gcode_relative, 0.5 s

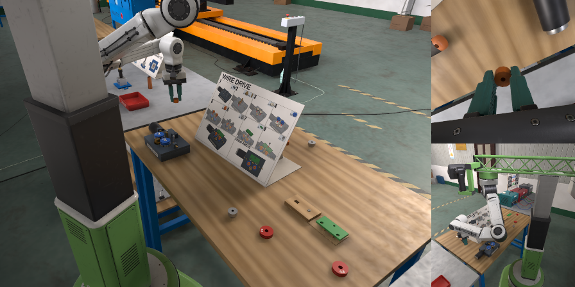R 498 198 135, 1 0 -100, -77 64 0, 23. Base. Camera -476 -676 695, 70 48 -52, 56 -83 0

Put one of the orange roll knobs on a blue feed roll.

G91 G1 X-69.3 Y-4.1 Z-3.2 A0.2 B0.2 C19.9 S0.5
